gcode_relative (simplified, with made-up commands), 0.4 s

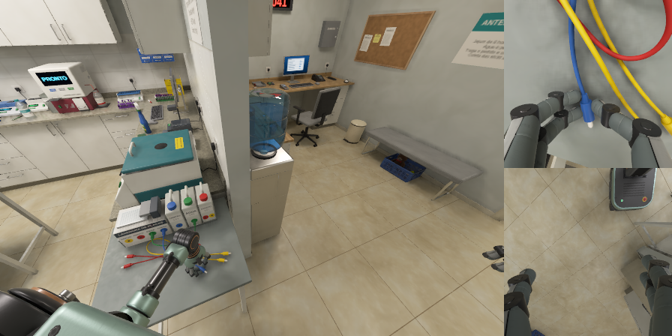R 392 -490 1301, 0 0 -100, 0 100 0, 126, tips 0 -75 146, 12 74 147, -12 74 147. L 353 314 835, -2 -5 -100, 88 -48 0, 10, tips 0 12 144, 12 -17 145, -12 -13 146. Base. Head 15 40. Camera 132 19 1655, 74 20 -64, 26 -97 0

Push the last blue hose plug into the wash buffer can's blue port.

T1 G91 G1 X1.6 Y0.5 Z-0.2
T2 G91 G1 X2.3 Y2.5 Z32.5 A-0.1 B0.2 C-2.3 S0.0
T2 M100 (thumb) 0.0 -16.9 -13.9
T2 M100 (index) 0.0 14.3 -7.9
T2 M100 (middle) 0.0 14.3 -9.2
